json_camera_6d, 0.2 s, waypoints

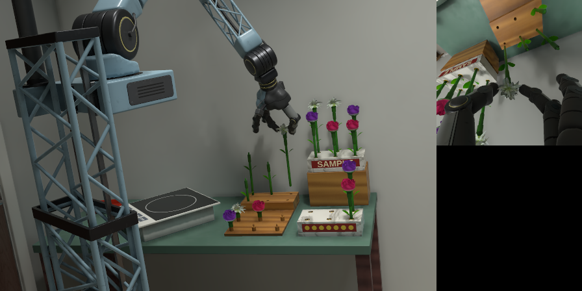R 226 -62 1952, 33 76 57, -75 -15 64, 41, tips 0 -33 176, 30 101 173, 0 30 178, -30 102 173. Camera 666, -13 -97 -21
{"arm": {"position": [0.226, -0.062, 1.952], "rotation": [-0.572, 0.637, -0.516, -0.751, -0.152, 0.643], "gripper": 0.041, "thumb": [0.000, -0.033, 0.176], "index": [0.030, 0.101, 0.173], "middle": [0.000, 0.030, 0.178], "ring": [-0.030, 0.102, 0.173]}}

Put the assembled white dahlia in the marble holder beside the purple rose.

{"arm": {"position": [0.227, -0.105, 1.924], "rotation": [-0.566, 0.634, -0.526, -0.755, -0.143, 0.640], "gripper": 0.026, "thumb": [0.000, -0.028, 0.175], "index": [0.030, 0.100, 0.174], "middle": [0.000, 0.022, 0.176], "ring": [-0.030, 0.101, 0.174]}}
